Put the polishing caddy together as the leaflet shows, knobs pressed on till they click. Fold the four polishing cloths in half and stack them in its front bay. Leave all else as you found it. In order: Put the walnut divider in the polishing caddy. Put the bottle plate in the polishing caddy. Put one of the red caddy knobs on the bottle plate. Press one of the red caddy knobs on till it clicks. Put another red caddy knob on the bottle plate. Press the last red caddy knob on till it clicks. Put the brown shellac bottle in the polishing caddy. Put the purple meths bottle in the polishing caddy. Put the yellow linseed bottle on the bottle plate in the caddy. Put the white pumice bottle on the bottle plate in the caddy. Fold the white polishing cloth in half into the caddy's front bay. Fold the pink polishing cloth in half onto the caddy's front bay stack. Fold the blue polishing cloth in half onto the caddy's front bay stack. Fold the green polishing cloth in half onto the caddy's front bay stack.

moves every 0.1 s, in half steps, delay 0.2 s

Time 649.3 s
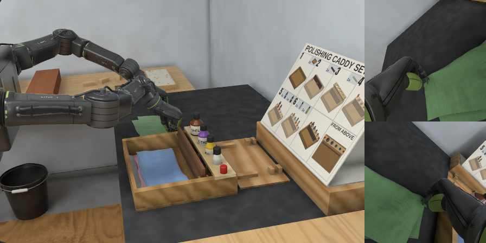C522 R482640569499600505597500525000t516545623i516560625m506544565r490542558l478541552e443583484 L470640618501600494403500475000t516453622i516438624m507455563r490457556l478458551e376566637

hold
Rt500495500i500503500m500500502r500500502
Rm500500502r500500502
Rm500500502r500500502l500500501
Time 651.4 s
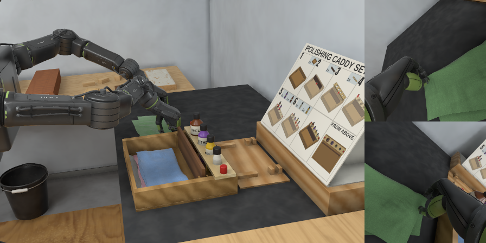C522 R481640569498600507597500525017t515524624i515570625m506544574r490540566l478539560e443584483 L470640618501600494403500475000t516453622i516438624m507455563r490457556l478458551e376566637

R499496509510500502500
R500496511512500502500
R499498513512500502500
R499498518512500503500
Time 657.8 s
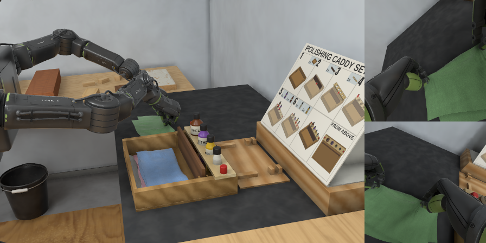C522 R479635581487594533597505524000t515539625i516553626m506545563r490543556l478542550e442586484 L470640618501600494403500475000t516453622i516438624m507455563r490457556l478458551e376566637

hold
R497498497
hold
hold
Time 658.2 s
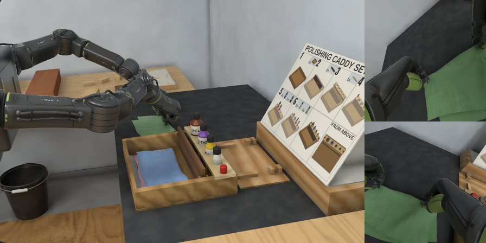C522 R479634582487594533597505524000t515539625i516553626m506545563r490543556l478542550e442586484 L470640618501600494403500475000t516453622i516438624m507455563r490457556l478458551e376566637

hold
R498496496 L499494498
R497494497 L497490499
R497492499 L497486499
R497490497 L495484498
R495490498 L495482498
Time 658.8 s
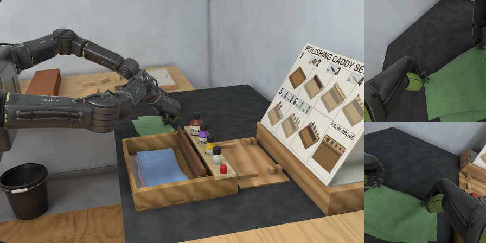C522 R479634581487594533597505524000t515539625i516553626m506545563r490543556l478542550e442586484 L470639618501600494403500475000t516453622i516438624m507455563r490457556l478458551e376565637

R495488498 L495480498
R493486499 L494478496
R492484497501500497500 L492476497
R491482495 L492474497
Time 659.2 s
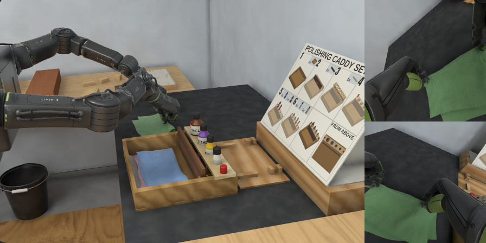C522 R478632582487594533597505524000t515539625i516553626m506545563r490543556l478542550e442585484 L469636618501600494403500475000t516453622i516438624m507455563r490457556l478458551e374564637

R489478494501500497500 L489470496
R485474496501500497500 L487466495
R482470494501500497500 L484464494e486486504
R482466494501500497500 L482460493e480482504
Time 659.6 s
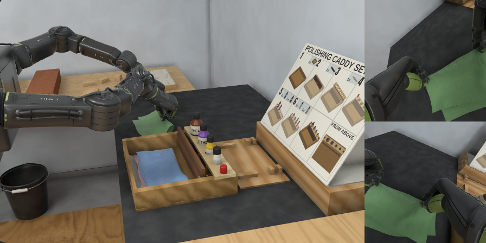C522 R476629581489594533597503524000t515539625i516553626m506545563r490543556l478542550e443584482 L467630618501600494403500475000t516453622i516438624m507455563r490457556l478458551e371562638

R480464493501500497500e506478493 L480458493
R477462492e505478496 L477458492
R477458492501500497500 L479456492
R477462492 L477460492
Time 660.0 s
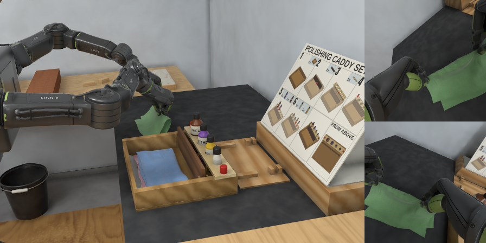C522 R473622580491594534597501524000t515539625i516553626m506545563r490543556l478542550e445579480 L464622617501600494403500475000t516453622i516438624m507455563r490457556l478458551e367559639

R477460492 L479458492
R477462492 L479460492
R478464494 L479462492
R481464495 L482466493
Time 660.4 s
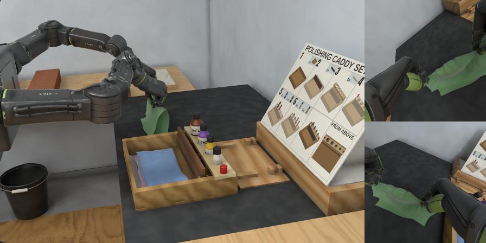C522 R468614579492594534597500524000t515539625i516553626m506545563r490543556l478542550e445576479 L459614616501600495403500475000t516453622i516438624m507455563r490457556l478458551e362557640

R482468494 L484470494
R484472494 L484472494
R487476495500498500500 L487476495
R489478496 L489480496
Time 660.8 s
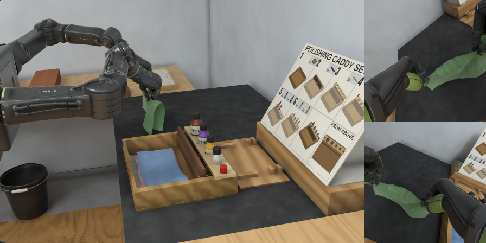C522 R464607578491594534597500524000t515539625i516553626m506545563r490543556l478542550e446573478 L455607615501600495403500475000t516453622i516438624m507455563r490457556l478458551e359556641

R491482495e501482502 L491482495
R492484497e500484504 L492482497
R492486497 L492484497
R492486497 L494486496
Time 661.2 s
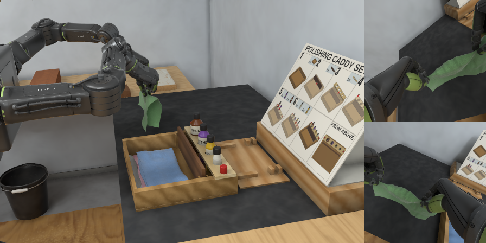C522 R462603578491594534597500525000t515539625i516553626m506545563r490543556l478542550e446570478 L453604614501600495403500476000t516453622i516438624m507455563r490457556l478458551e358556641

R494490496 L496490495
R497490497 L497490497
R497492497 L497490497
hold
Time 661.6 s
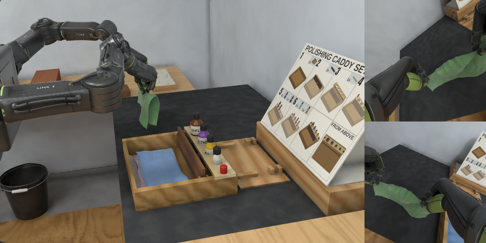C522 R461601577491594534597500525000t515539625i516553626m506545563r490543556l478542550e446569478 L453601614501600495403500476000t516453622i516438624m507455563r490457556l478458551e357556641

hold
hold
hold
hold
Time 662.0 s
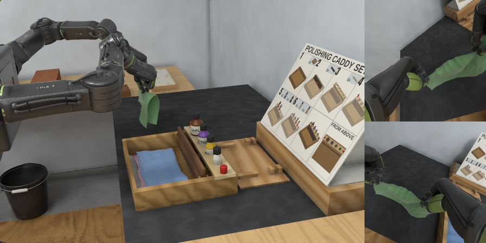C522 R461601577491594534597500525000t515539625i516553626m506545563r490543556l478542550e446569478 L452601614501600495403500476000t516453622i516438624m507455563r490457556l478458551e357556641

hold
hold
hold
hold
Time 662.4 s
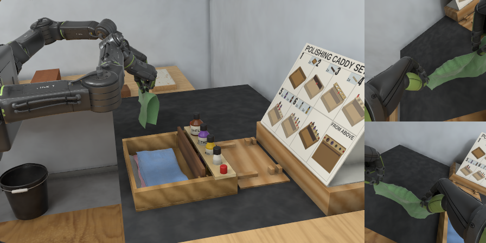C522 R461601577491594534597500525000t515539625i516553626m506545563r490543556l478542550e446569478 L452601614501600495403500476000t516453622i516438624m507455563r490457556l478458551e357556641

hold
hold
hold
R498500496 L497502497
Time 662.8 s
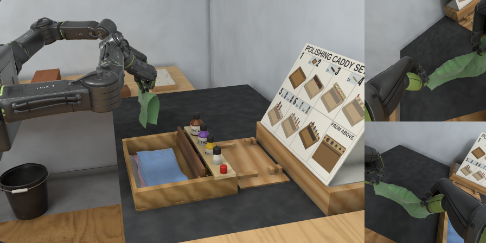C522 R461601577491594534597500525000t515539625i516553626m506545563r490543556l478542550e446569478 L452601614501600495403500476000t516453622i516438624m507455563r490457556l478458551e357556641

R497506497 L497506497
R497510497 L495510498
R497512497 L497510497
R497512497 L497512497
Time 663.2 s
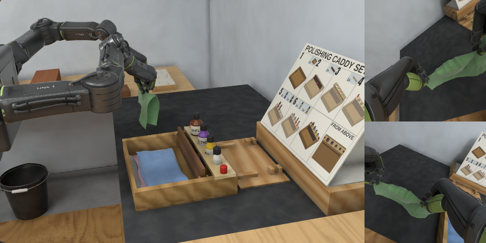C522 R461602577491594534597500525000t515539625i516553626m506545563r490543556l478542550e446570478 L452602614501600495403500476000t516453622i516438624m507455563r490457556l478458551e357556641

R497514497 L497514497
R497514497 L497514497
R498516496 L497516499
R501516497 L499516498
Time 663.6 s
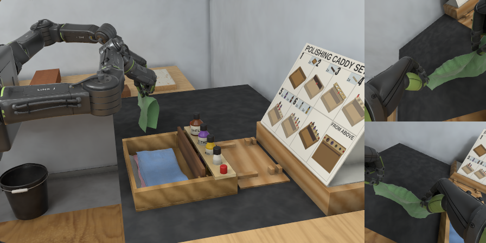C522 R460606577491594534597500525000t515539625i516553626m506545563r490543556l478542550e446572478 L452606614501600495403500476000t516453622i516438624m507455563r490457556l478458551e356557641

R502518499 L501518497
R504518498 L506518498
R506520499 L507518501
R511520500 L509518501
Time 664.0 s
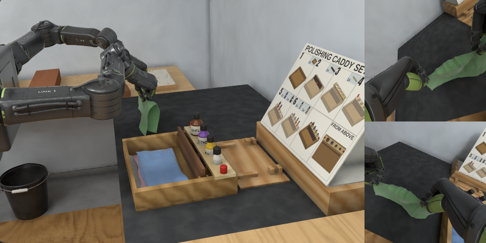C522 R461610577491594534597500525000t515539625i516553626m506545563r490543556l478542550e446575478 L452610614501600495403500476000t516453622i516438624m507455563r490457556l478458551e357558641

R513520499 L513520499
R515520500 L518520501
R520520502 L520520502
R523520503 L523520503
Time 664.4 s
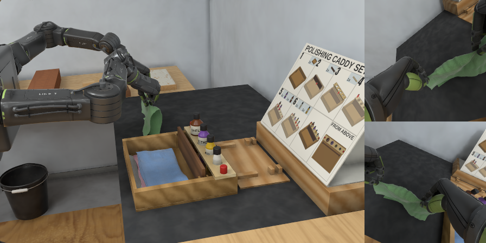C522 R464615578491594534597500525000t515539625i516553626m506545563r490543556l478542550e446578478 L455615615501600494403499476000t516453622i516438624m507455563r490457556l478458551e360559641

R528522503e497504508 L526522504e525496493
R529522503 L528522505
R530520504 L530520504
R530524504 L530522504
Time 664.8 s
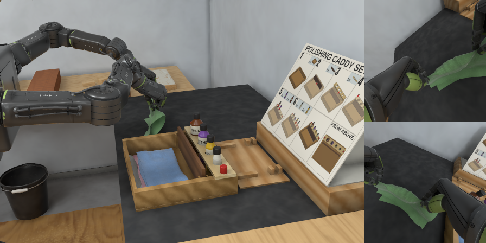C522 R470620579491594534597500525000t515539625i516553626m506545563r490543556l478542550e445579479 L461620616501600494403499476000t516453622i516438624m507455563r490457556l478458551e366559640

R532524504 L531522506
R532524504 L533522506
R530524504 L532524504
R528524503 L530524504
